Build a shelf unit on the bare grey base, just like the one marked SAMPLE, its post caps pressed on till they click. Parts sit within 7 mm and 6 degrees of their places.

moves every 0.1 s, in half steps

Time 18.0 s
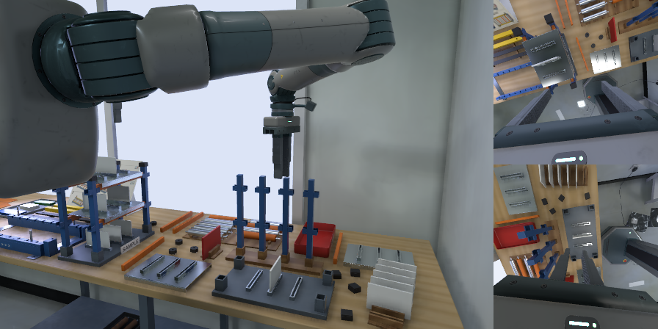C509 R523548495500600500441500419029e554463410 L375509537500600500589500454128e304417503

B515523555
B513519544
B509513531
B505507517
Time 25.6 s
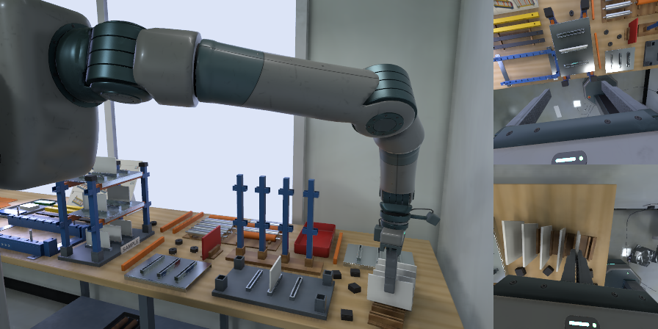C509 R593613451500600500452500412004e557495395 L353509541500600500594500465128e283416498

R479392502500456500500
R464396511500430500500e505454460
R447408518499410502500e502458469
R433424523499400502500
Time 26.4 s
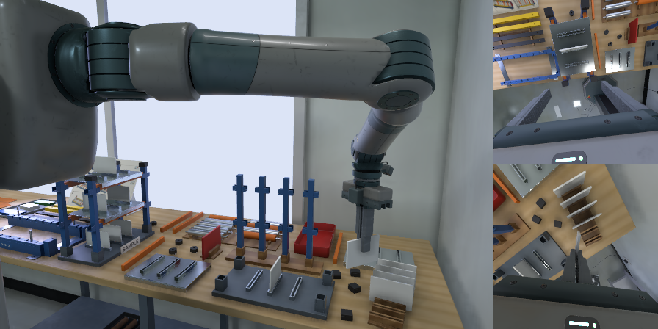C509 R575589458500600500549499413004e558484383 L353509541500600500594500465128e283416498

R422472526499394502500
R424476526499394502500e501492517
R424478526499392502500e502492523
R426482525500392500500e502490523
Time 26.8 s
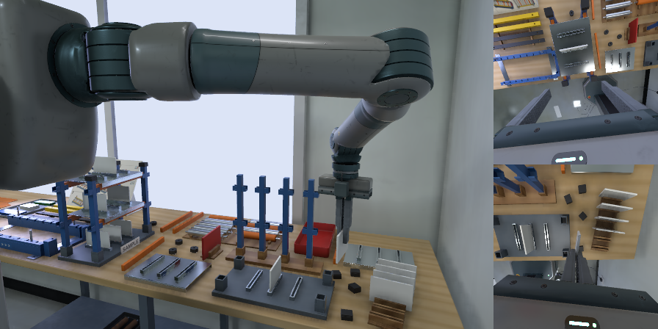C509 R563586462500600499590499457004e558483385 L353509541500600500594500465128e283416498

R427484523500392500500
R427486523500392500500
R429490524499394502500
R429494524499394502500
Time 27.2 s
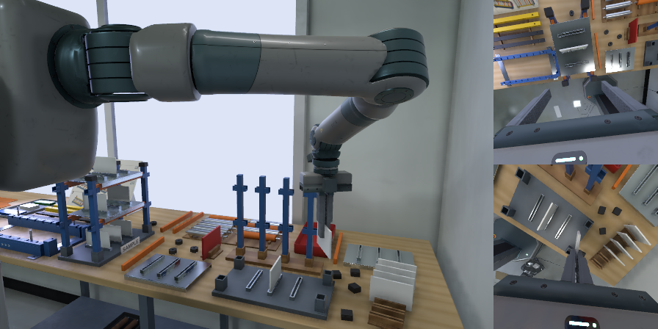C509 R552584467501600500599499516004e558482389 L353509541500600500594500465128e283417498

R431496524499394502500e501494542
R430500526500392500500
R430502526500392500500
R428508526499392502500
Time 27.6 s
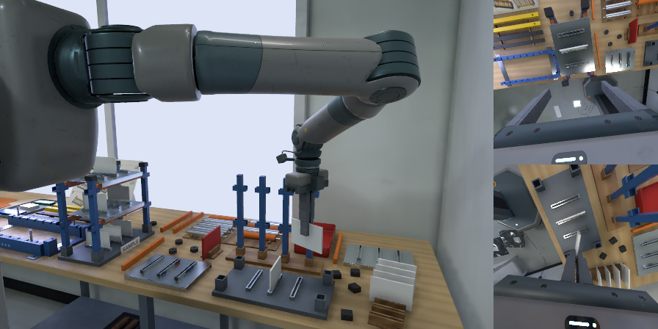C509 R541584471501600500571500570004e558481395 L353509541500600500594500465128e283417498

R430512526499394502500
R430514528499394502500e495498563
R429518530502394501500
R429520532502392501500
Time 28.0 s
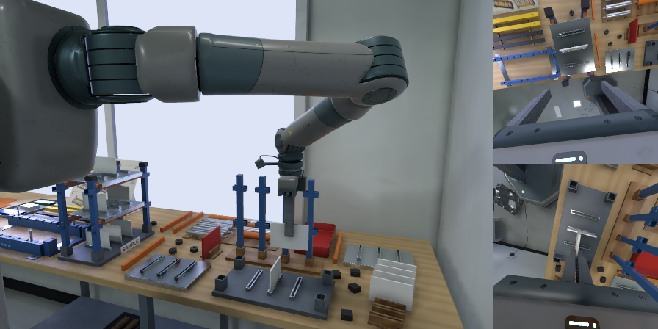C509 R529587476500600500518500598004e558482404 L353509541500600500594500465128e283417498

R427524531500392500500
R427530531500392500500
R426536533500392500500e478514587
R428544534500394500500e475512589
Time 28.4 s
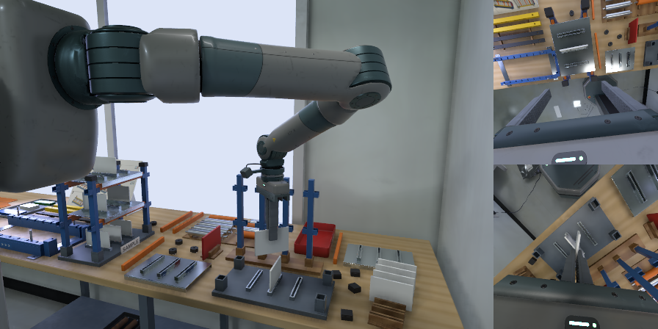C509 R517593482501600500457500590004e555483416 L353509541500600500594500465128e283417498

R431556532500394500500
R438568530502396501500
R450576521502406501500
R465576513502420501500
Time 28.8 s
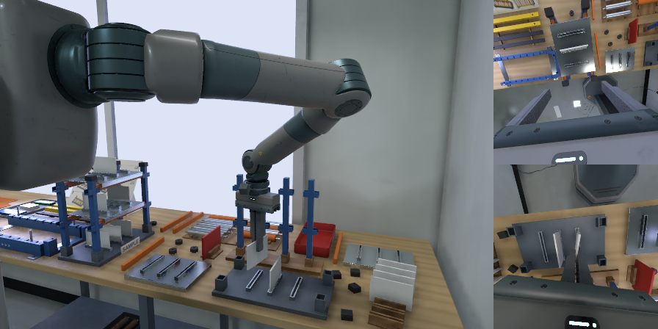C509 R508604487500600500415500553004e551488429 L352509541500600500594500465128e283417498

R479568507500446500500
R489558501500470500500
R498538499
hold
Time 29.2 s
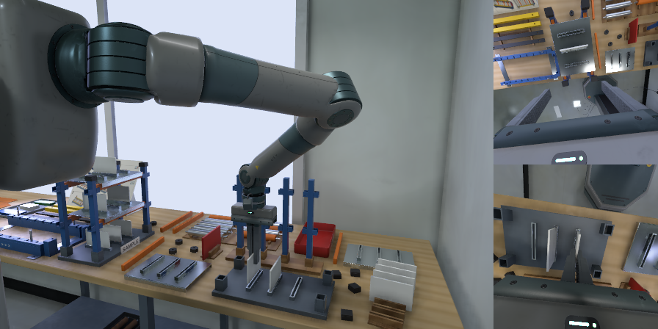C509 R506613488500600500407500537004e548493435 L352509541500600500594500465128e282417498

R501504498502498501500
hold
R499498498
hold
R498500499
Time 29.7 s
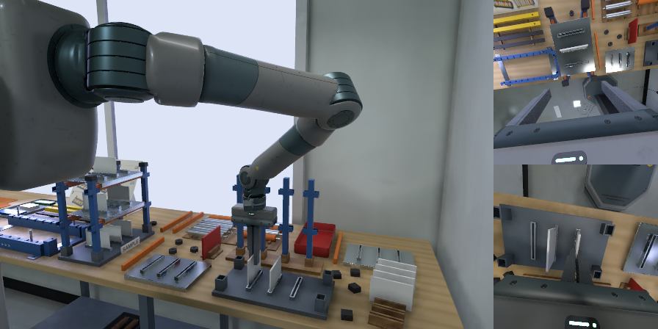C509 R506614488500600501407500536004e548494434 L352509541500600500594500465128e282417498

R500504500498500499500
R501508498e498514501
R502510499e499520496
R502510499e500520494
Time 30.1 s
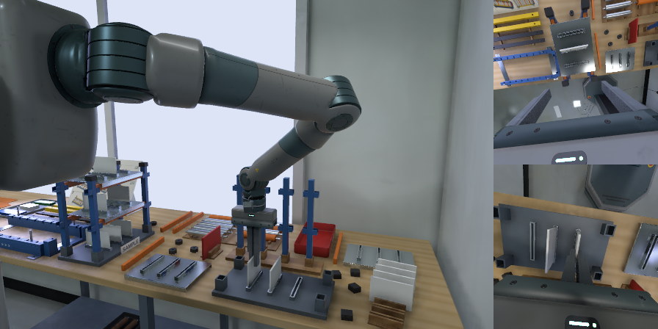C509 R506615488500600500407500536004e548496434 L352509541500600500594500465128e282417498

R502510501
R501512498
R499512498
R499510498
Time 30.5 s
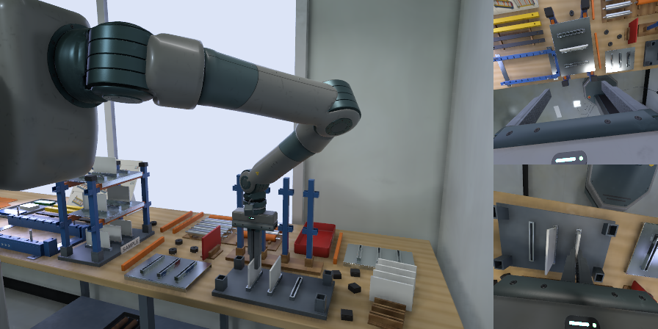C509 R507617488500600500407500536004e547498434 L352509541500600500594500465128e283417498

R499510498
R499510498
R499512498
R499510498
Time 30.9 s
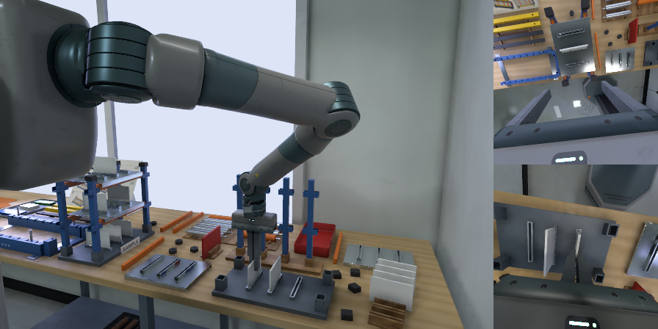C509 R506618488500600500407500536004e547499434 L352509541500600500594500465128e283417498

R501498498500500500500
R501498498
hold
hold
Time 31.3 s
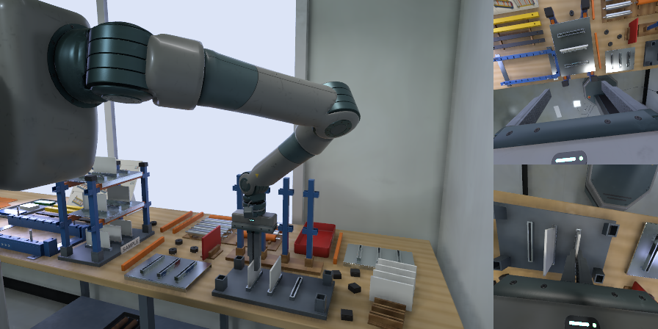C509 R506619488500600500407500536004e547499434 L352509541500600500594500465128e283417498

hold
hold
hold
R499500498
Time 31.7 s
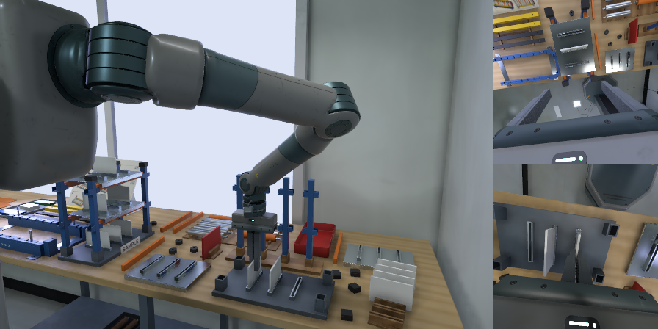C509 R506619488500600500407500536004e547499434 L352509541500600500594500465128e283417498

R499504498
R499508498
R499510498
hold
R501512498
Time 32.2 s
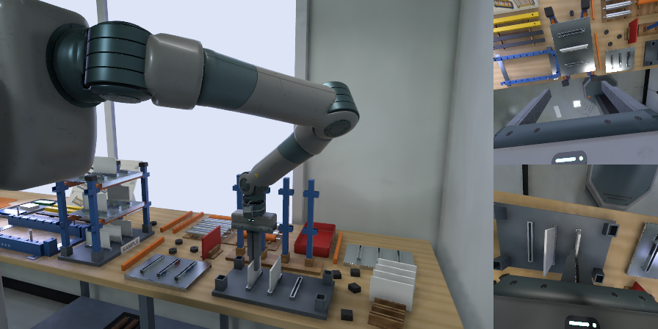C509 R506619488501600500407501536004e547499434 L352509541500600500594500465128e283417498

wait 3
R501506496
R499500496500500500510
R499498496498500499506
hold
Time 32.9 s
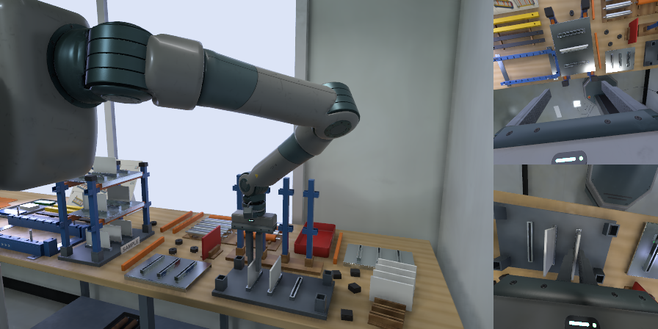C509 R506619488501600500407501536010e547499434 L352509541500600500594500465128e283417498

hold
R499492498
R499476498
R501456498
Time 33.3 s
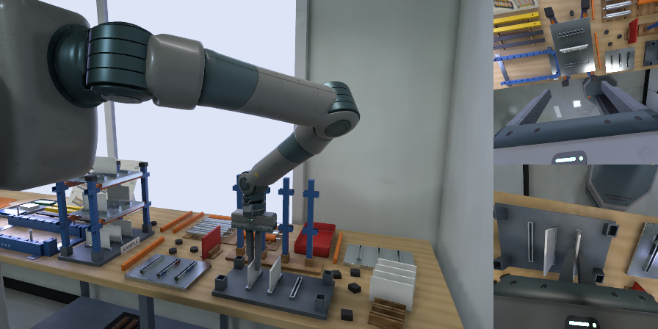C509 R506618488501600500407501536009e547498434 L352509541500600500594500465128e282417498

R500438500
R501430498500502500516
R501430498499510502500
R504434495499520502500
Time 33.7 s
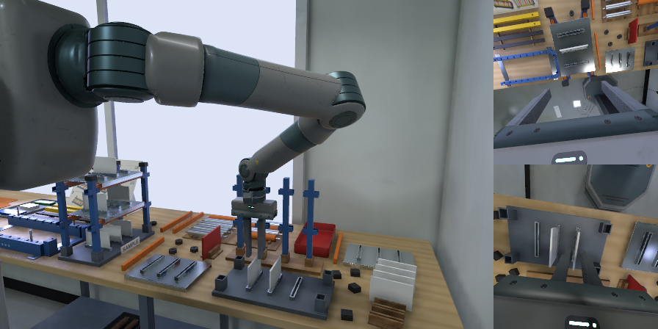C509 R506609488501600500407501537025e549493431 L352509541500600500594500465128e283417498

R508442494498530501500
R515446492498538501500e509472484
R522452488498546501500
R529456485498552501500
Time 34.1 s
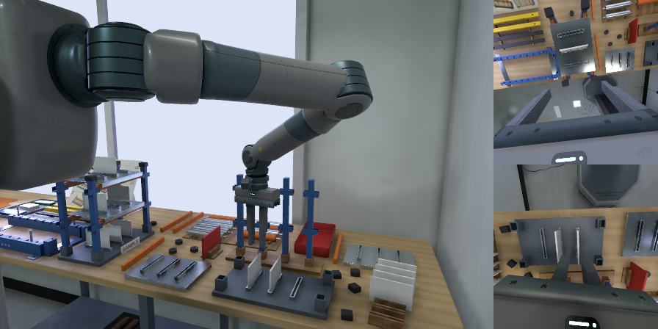C509 R509598487500600499416500555025e551488427 L352509541500600500594500465128e283416498

R536460483497558503500
R543462481497562503500
R549464481496568505500
R552466479496574505500
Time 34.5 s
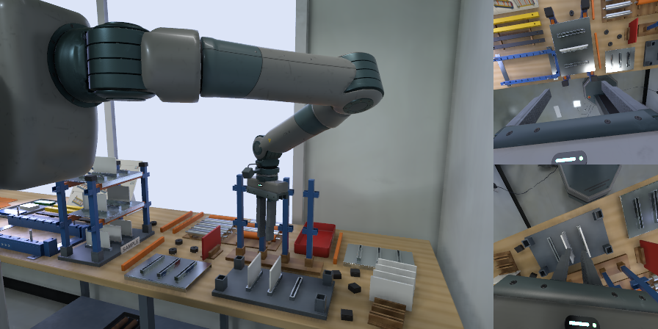C509 R515592484497600498440500580025e554485419 L352509541500600500594500465128e283416498

R556468476496580505500e516484444
R561470476498586506500
R565472477498594506500
R567474477500600506500
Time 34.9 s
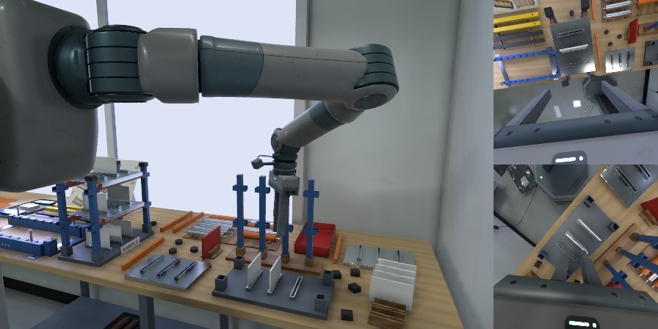C509 R525587481493600499484500599025e557484409 L352509541500600500594500465128e282417498

R569476476500604506500
R571478476502606507500e508492436
R572480479502608507500
R572482481504608507500
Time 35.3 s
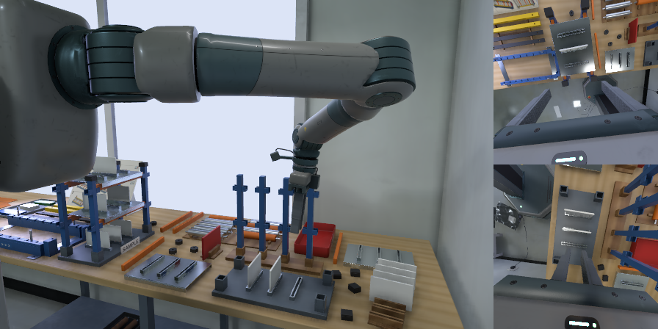C509 R537584477490599505543500590025e558482397 L353509541500600500594500465128e283417498

R572484481505608505500
R572486481507608504500
R572486481507608504500
R574488481508608502500
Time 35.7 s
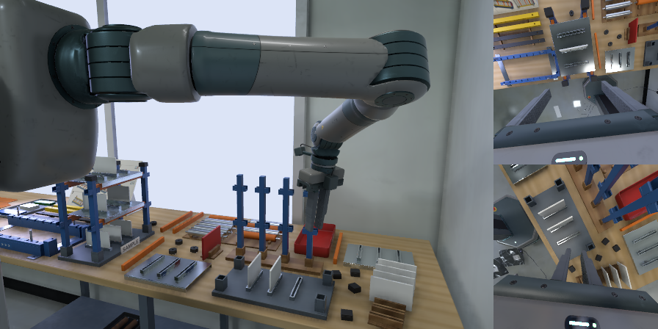C509 R549581474492599514588500548025e558483386 L353509541500600500594500465128e283417498

R574490481508608502500e499494460
R576492482508608500500
R578494482509608498500
R578498480509608498500
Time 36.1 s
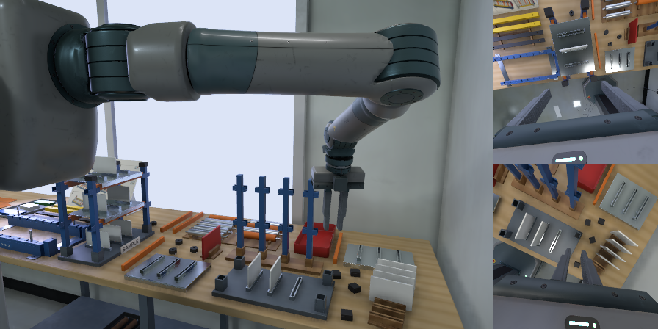C509 R562580472502598520599500489025e558482379 L353509541500600500594500465128e283417498

R578502480507608496500
R579504478507608496500
R581508479506608493500
R581514477506610493500
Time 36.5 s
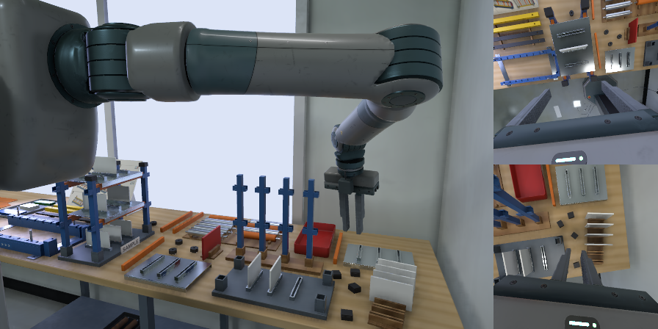C509 R575581468516597518575500433025e558483377 L353509541500600500594500465128e283417498

R579522477505610491500e505502543
R577530476505610491500e503508555
R574538475503608490500e503512569
R568550473501608490500
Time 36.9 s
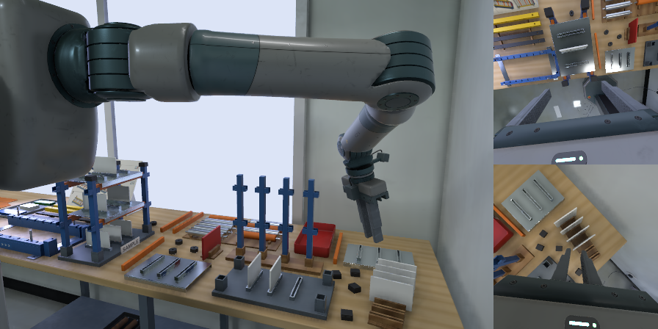C509 R589586465528596506521500402025e558484385 L353509541500600500594500465128e283416498

R562558472501604490500
R553562475498596491500
R539558478498580491500
R525550484500562494500
